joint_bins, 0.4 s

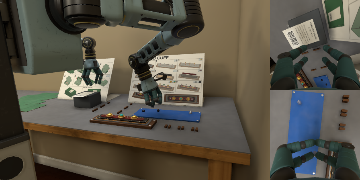R joints 86 26 -112 103 -112 84 55, 446 -130 53, 16 -30 -94, -89 -46 -1, 0, tips 19 -7 108, 19 7 108, -19 8 110, -19 -11 109. L joints 84 75 -93 122 -96 84 48, 397 294 140, 0 0 -100, 100 2 0, 40, tips 19 28 131, 19 -28 131, -19 -28 131, -19 28 131. Torso joints 721. Base. Camera -164 -610 293, 69 70 -20, 70 -71 -6

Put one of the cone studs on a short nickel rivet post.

124 93 127 147 120 136 137 0 128 128 128 128 128 128 128 128 128 128 128 128 128 128 128 128 128 128 128 92 128 128 128 128 128 128 128 128 128 128 128 128 129 128 128 128
